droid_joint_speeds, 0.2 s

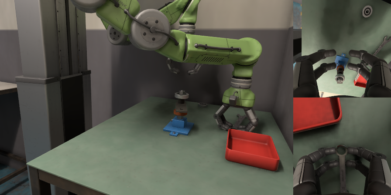R joints -27 12 34 41 147 105 15, 514 26 -3, 0 0 -100, -94 35 0, 22, tips 18 -20 130, 18 18 130, -18 16 130, -18 -16 131. L joints -15 -52 76 93 68 -157 -91, 329 131 161, 0 0 -100, 99 10 0, 28, tips 18 22 130, 18 -21 130, -18 -21 130, -18 21 130. Torso joints 817. Base. Camera 373 -645 260, -22 94 -25, 97 24 3

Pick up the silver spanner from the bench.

[0.00, 0.00, 0.00, 0.00, 0.00, 0.00, 0.00, 0.80, 0.000, -0.011, 0.004, 0.000, 0.013, 0.004, 0.000, -0.013, -0.003, 0.000, 0.009, -0.002, 0.00, 0.00, 0.00, 0.00, 0.00, 0.00, 0.00, 0.78, 0.000, 0.000, 0.000, 0.000, 0.000, 0.000, 0.000, 0.000, 0.000, 0.000, 0.000, 0.000, 0.000, 0.000, 0.000, 0.00]
